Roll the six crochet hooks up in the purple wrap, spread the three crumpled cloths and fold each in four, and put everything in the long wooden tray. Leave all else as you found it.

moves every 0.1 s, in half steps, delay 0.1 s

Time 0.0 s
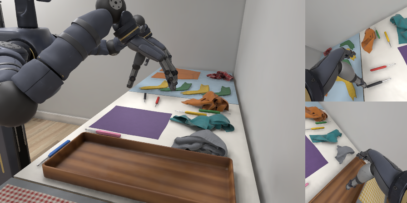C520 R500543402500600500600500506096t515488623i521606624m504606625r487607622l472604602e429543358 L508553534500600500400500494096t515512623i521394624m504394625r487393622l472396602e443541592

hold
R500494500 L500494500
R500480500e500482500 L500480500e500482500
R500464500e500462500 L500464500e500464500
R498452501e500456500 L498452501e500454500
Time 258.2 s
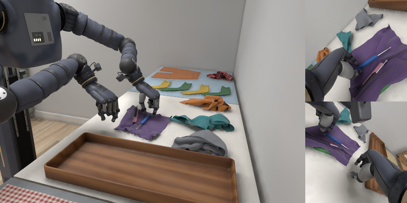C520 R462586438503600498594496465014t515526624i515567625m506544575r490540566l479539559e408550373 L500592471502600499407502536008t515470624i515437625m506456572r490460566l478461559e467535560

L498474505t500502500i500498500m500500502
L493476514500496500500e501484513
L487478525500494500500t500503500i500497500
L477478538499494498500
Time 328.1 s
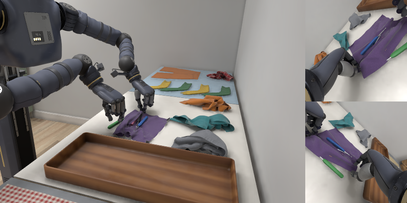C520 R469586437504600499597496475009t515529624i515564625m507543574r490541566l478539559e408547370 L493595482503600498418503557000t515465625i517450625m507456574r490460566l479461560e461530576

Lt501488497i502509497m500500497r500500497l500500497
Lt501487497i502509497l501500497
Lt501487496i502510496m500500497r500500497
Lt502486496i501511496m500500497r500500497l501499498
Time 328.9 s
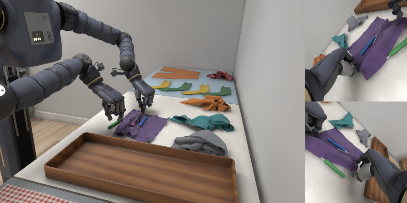C520 R467586440504600499596496471009t515529624i515564625m507543574r490541566l478539559e409549373 L493595483503600497428504569000t511460624i517451625m507456567r490460560l479460554e460528578

R492504521498510501500 L500494504500530500500m500500497r500499497l500499498
R494506520500510500500 L497494503501530502500m500500497l500499498
R495508519500510500500 L497494503501532502500e509468505
R496510521501510502500 L499494503500532500500m500499498r500499499l500499499
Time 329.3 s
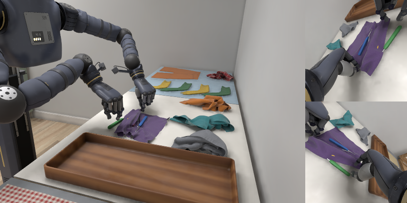C520 R466587444503600498593496465009t515529624i515564625m507543574r490541566l478539559e411552379 L492594483502600497443503582000t511460624i517451625m507456564r490459557l479459552e461522580

R498514525501510502500e515510528 L499494503500530500500t506488496i502512495l500499499
R500516524500510500500 L499494503500530500500r499499499
R501518522500510500500 L499496503500524500500t505487496r499499499
R500518515501510502500 L500498500500512500500
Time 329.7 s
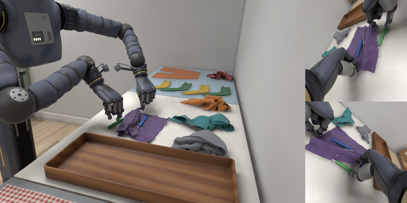C520 R466591449502600499590497456009t515529624i515564625m507543574r490541566l478539559e414555385 L492592484501600497463503593000t510459624i517451625m507455563r490458556l478458551e463517580

R502516510501508502500 Lt506487496r500499499
R501514506500504500500 Li502513495
R499514503
R501512502 L498500501t506486495i503514494
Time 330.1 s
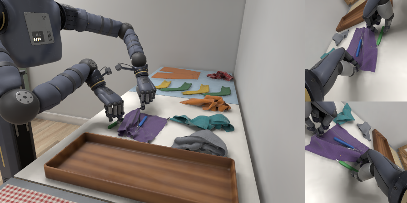C520 R466594451502600499589498454009t515529624i515564625m507543574r490541566l478539559e414557388 L492592484501600497463503593000t510459624i517451625m507455563r490457556l478458551e463517580

R500512500 Lt506485495i503515494
R500512500
R500508500 Lt506484495
hold
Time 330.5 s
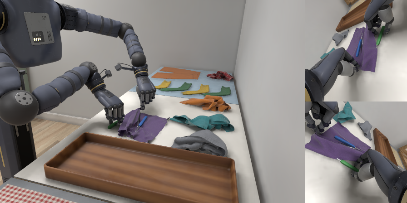C520 R466596451502600499589498454009t515529624i515564625m507543574r490541566l478539559e413558388 L492592484501600497463503593000t510459624i517451625m507455563r490457556l478458551e463517580

hold
Rt500501500i500499500
Rt500506499i501494499m500500499r500500499l501500499 Li503516493
Rt501511497i502490497m500500497r500500497l501500497
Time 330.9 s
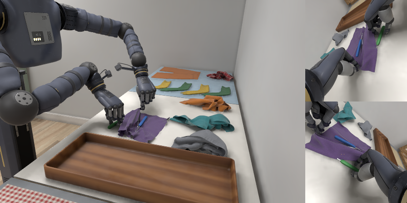C520 R466596451502600499589498454007t515531624i515563625m507543574r490541566l478539559e413558388 L492592484501600497463503593000t510458624i517451625m507455563r490457556l478458551e463517580

Rt501514496i502487496
Rt501511497m500500497r500500497
Rm500500497r500500497l500500498
Ri501491497m500500497l500500498
